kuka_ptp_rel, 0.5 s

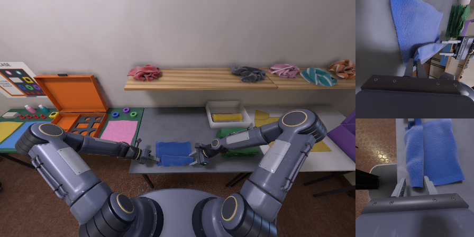R joints 29 50 24 123 -10 13 -93, 358 -86 44, 0 59 -81, 100 1 1, 49. L joints 43 54 20 116 23 30 -55, 360 132 36, 0 -79 -61, -8 -61 79, 8. Torso joints 521. Base. Head 0 48. Camera 52 0 773, 67 0 -74, 0 -100 0

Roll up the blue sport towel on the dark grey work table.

R: PTP_REL {A1 12.37, A2 2.40, A3 8.19, A4 -1.27, A5 0.17, A6 5.64, A7 -6.37}
R: GRIP(75.2)
L: PTP_REL {A1 0.48, A2 0.04, A3 0.32, A4 0.13, A5 0.01, A6 -0.12, A7 -0.52}
L: GRIP(5.1)
